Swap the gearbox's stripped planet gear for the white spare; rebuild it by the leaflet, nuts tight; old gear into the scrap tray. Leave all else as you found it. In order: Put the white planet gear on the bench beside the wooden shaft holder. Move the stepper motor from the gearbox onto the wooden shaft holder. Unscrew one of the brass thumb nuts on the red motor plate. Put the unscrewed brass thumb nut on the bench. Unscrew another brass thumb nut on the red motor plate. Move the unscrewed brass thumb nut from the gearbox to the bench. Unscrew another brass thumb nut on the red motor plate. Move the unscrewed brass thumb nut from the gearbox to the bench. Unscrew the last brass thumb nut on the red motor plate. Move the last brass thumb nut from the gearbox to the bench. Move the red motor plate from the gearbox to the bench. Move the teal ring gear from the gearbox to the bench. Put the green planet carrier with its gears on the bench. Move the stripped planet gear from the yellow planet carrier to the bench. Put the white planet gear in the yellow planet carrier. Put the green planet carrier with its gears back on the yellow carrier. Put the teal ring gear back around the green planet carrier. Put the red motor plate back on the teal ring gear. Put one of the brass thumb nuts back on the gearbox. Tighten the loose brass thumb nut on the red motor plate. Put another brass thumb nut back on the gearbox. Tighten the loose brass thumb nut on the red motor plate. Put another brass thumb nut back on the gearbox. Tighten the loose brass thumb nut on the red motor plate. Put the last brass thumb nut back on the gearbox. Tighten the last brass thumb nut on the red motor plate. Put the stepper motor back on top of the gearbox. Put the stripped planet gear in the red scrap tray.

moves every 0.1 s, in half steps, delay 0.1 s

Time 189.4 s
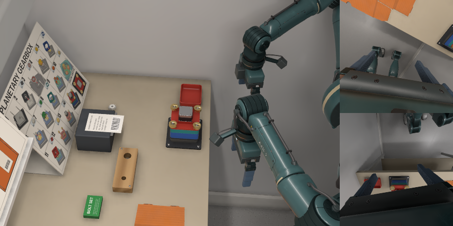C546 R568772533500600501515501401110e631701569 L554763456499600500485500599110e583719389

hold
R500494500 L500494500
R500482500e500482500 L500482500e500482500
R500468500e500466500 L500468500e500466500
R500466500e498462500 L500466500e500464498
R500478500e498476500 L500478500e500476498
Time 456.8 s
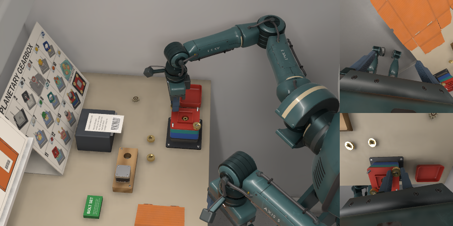C546 R513795542501600501496499600023e583734564 L540757406500600499445500584110e595712356

R498500500500612500500
R498500500500612500500
R498500500502614500500e500496500
R498500500502614500500
R498500500502614500500e498502500
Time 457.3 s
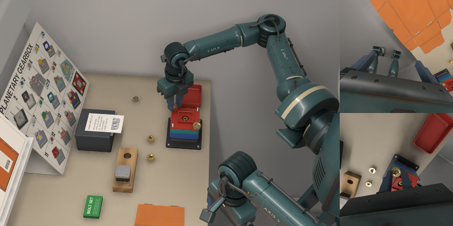C546 R512795541500600501585499553023e583733564 L540757406500600499445500584110e595712356

R498500502502614500500
R498500502500614500500
R498500502500614500500e502494500
R498500502500606500500
R500500500502568500500
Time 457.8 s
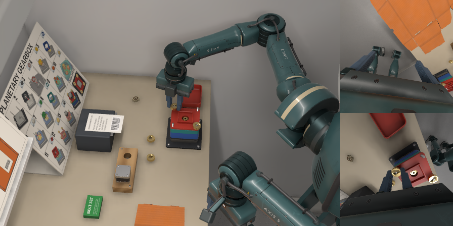C546 R512795541500600501588500452023e583732564 L540757406500600499445500584110e595712356

hold
R500500500500504500500
hold
R500500500500500500510
hold
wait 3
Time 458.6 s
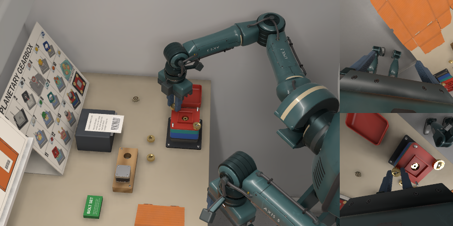C546 R512795542501600501569500428023e583732564 L540757406500600499445500584110e595712356

hold
R500500500500492500500
R500500500500454500500e502508502
R500500500500410500500
R500500500500390500500
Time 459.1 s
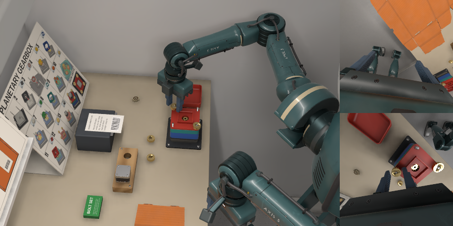C546 R512795542500600501579500439033e583732564 L540757406500600499445500584110e595712356

R500500500500388500500e500504500
R502500500500386500500
R502500502500386500500e504510502
R500500502500386500500
R498500500500386500500
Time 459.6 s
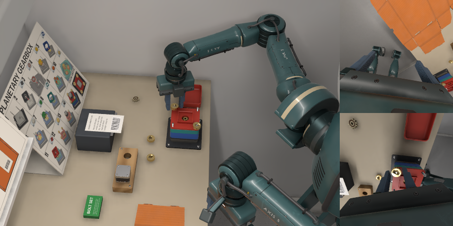C546 R512795542500600501593499537033e583733564 L540757406500600499445500584110e595712356

R500500498500386500500
R500500500500386500500e498506500
R500500500500386500500
R500500500500386500500
R500500500500388500500e498508500
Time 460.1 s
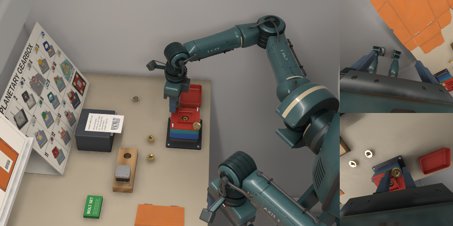C546 R512795542500600501513499599033e583734564 L540757406500600499446500584110e595712356

R500498500500388500500
R500500502500386500500
R500500502500386498500e498504500
R500500500500386498500
R500500500500386500500
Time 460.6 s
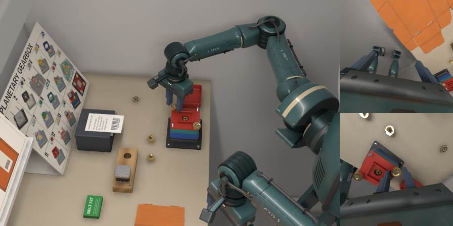C546 R512795542500600501420500561033e583735565 L540757406500600499445500584110e595712356

R500500500500386500500e500502500
R500500500500386500500
R498500500500386500500e498508500
R500498500500386500500
R500500498500388498500
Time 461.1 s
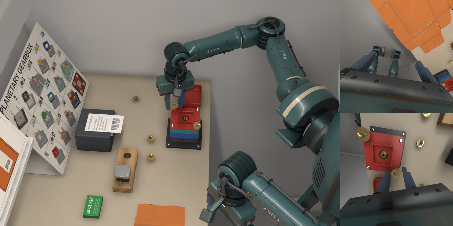C546 R512795542500600501408501460033e583736565 L540757406500600499445500584110e595712356

R500500500500386498500e498502500
R500500500500386500500
R500500500500394500480
R500500500500434500500
R500500500500476500500
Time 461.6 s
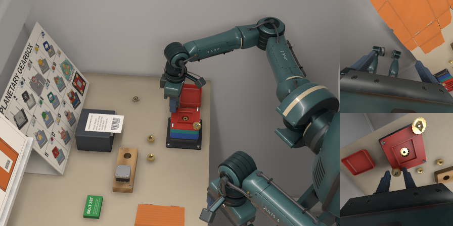C546 R512795542500600501488501401030e583736565 L540757406500600499445500584110e595712356

R500500500
R500500500500508500500e498510500
R500500500500548500500
R500500500500590500500
R500500500500610500500
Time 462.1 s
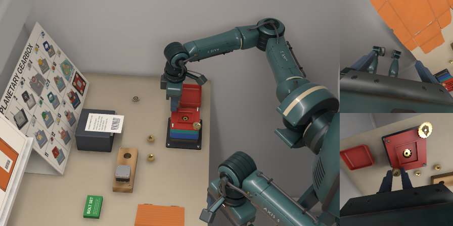C546 R512795542500600501484501401023e583737565 L540757406500600499445500584110e595712356

R500500500500612500500e500500500
R500500500500614500500
R500500500500614500500e500500500
R500500500500614500500
R500500498500614502500e500502500
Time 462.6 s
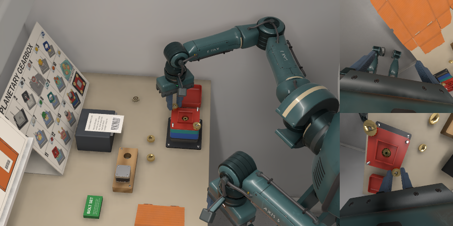C546 R512795542501600501407501464023e583736565 L540757406500600499445500584110e595712356

R500500498500614502500
R500500498500612500500
R500500498500614500500e500498500
R498500498500614502500
R498500498500612502500
